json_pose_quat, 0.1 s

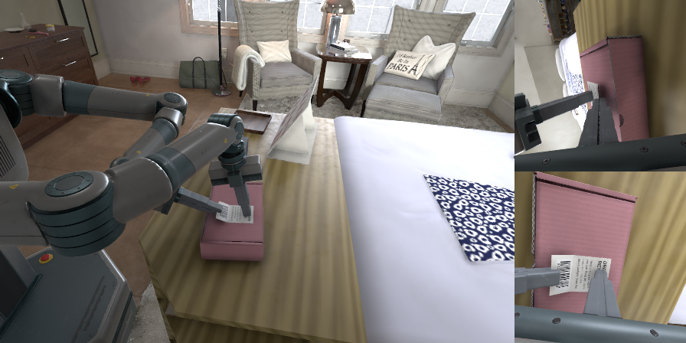R 742 26 79, 21 -1 -98, 98 -3 21, 0. L 659 27 81, 91 -3 -42, -42 2 -91, 0. Base. Camera 738 -561 641, 4 81 -59, 100 -2 4
{"right": {"position": [0.742, 0.026, 0.079], "rotation": [0.076, 0.713, 0.693, 0.074], "gripper": 0.000}, "left": {"position": [0.659, 0.027, 0.081], "rotation": [0.375, -0.586, 0.606, -0.385], "gripper": 0.000}, "base": [0.000, 0.000, 0.000]}

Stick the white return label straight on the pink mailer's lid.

{"right": {"position": [0.742, 0.026, 0.074], "rotation": [0.075, 0.713, 0.694, 0.072]}, "left": {"position": [0.659, 0.027, 0.087], "rotation": [0.370, -0.590, 0.605, -0.387], "gripper": 0.013}}
